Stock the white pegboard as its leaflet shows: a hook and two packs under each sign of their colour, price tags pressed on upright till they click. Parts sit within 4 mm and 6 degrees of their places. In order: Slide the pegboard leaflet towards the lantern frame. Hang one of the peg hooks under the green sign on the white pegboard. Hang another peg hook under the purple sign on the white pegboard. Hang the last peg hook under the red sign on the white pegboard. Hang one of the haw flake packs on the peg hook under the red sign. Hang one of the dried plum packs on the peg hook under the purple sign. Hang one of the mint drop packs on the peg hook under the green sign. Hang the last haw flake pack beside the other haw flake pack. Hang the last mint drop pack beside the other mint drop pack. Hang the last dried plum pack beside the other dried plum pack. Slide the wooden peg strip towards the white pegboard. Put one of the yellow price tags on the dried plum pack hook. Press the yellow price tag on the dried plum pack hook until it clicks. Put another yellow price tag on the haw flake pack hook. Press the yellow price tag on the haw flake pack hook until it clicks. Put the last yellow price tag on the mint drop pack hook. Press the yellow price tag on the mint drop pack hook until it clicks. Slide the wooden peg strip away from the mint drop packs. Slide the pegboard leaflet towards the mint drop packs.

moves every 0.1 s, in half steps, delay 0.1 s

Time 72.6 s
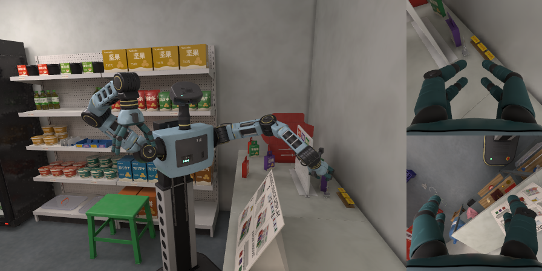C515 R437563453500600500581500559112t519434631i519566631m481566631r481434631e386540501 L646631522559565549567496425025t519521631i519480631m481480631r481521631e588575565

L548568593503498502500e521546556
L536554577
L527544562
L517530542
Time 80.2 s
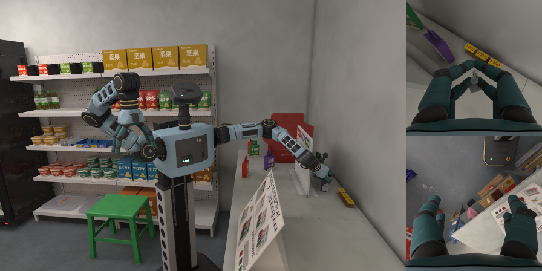C515 R437563453500600500581500559112t519434631i519566631m481566631r481434631e386540501 L657642537571564530538500408000t519506631i519493631m481492631r481509631e593584590

L366538512t500499499i500503498e496506539
L386556533
L409562545
L436560546502500501500t500498499
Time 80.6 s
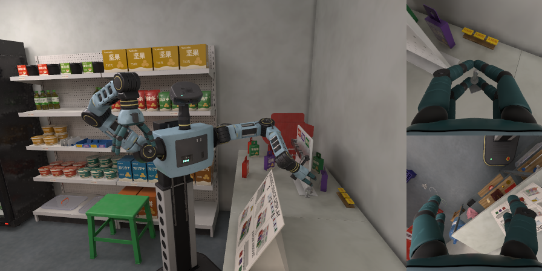C515 R437563453500600500581500558112t519434631i519566631m481566631r481434631e386540501 L635646537574564519525499403000t519506630i519493630m481492631r481509631e592585598

L455550541i500503499
L471536530
L482522519e499518513
L491510511
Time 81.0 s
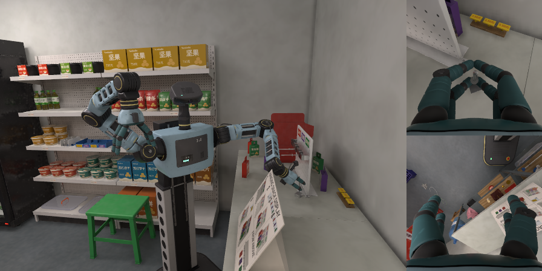C515 R437563453500600500581500559112t519434631i519566631m481566631r481434631e386540501 L626655543574564519525500403000t519506630i519493630m481492631r481509631e592588602

hold
L498500503
hold
Li500504499
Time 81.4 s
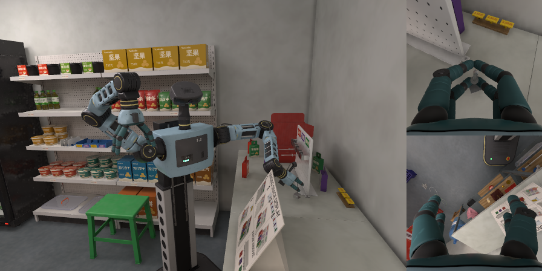C515 R437563453500600500581500558112t519434631i519566631m481566631r481434631e386540501 L625656545574564520525500403000t519506630i519493630m481492631r481509631e592590603

hold
hold
L499510502
L499522502
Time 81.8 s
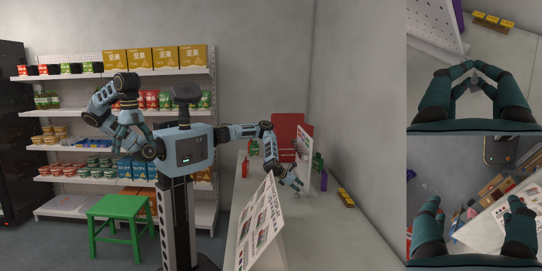C515 R437563453500600500581500559112t519434631i519566631m481566631r481434631e386540501 L625656545574564520525500403000t519506630i519493631m481492631r481509631e592590604

L499532502
L497532501
L497528501
L497522501
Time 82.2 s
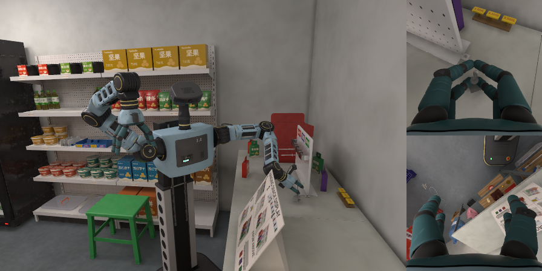C515 R437563453500600500581500559112t519434631i519566631m481566631r481434631e386540501 L625661545574564520525501403000t519506630i519493631m481492631r481509631e592591602

hold
hold
L499500502
hold
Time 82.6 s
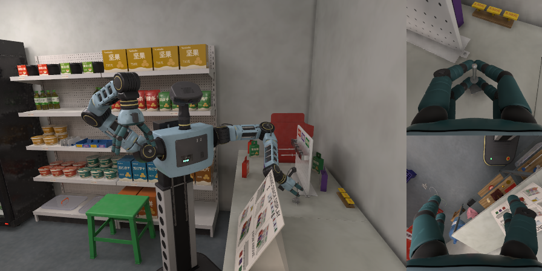C515 R437563453500600500581500559112t519434631i519566631m481566631r481434631e386540501 L625664545574564520525500403000t519506630i519493631m481492631r481509631e592592600

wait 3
Lt500499500i500502499m500504498r500496498
Lt500506501i500495500m500497499r500502499
Lt500513501i500488501m500490500r500509500
Lt500514500i500486500m500488500r500511500
Lt500510500r500510500
hold
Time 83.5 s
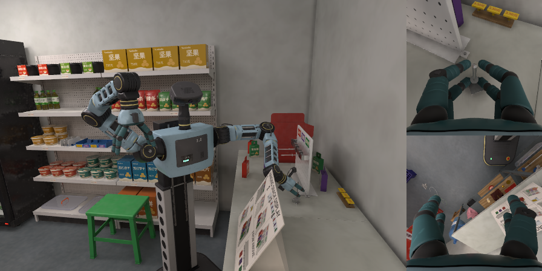C515 R437563453500600500581500559112t519434631i519566631m481566631r481434631e386540501 L625664545574564520525500403016t519517631i519484631m481485631r481515631e592592601

Li500498500r500502500
hold
Li500501500
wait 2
L483480497
L466460492
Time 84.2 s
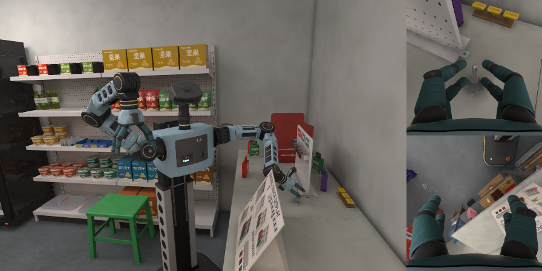C515 R437563453500600500581500559112t519434631i519566631m481566631r481434631e386540501 L625664545574564520525500403026t519521631i519479631m481479631r481520631e592592601

L445438484498504503500
L434426478498512508500t500499500
L443426474499528522500
L460434477500544532500
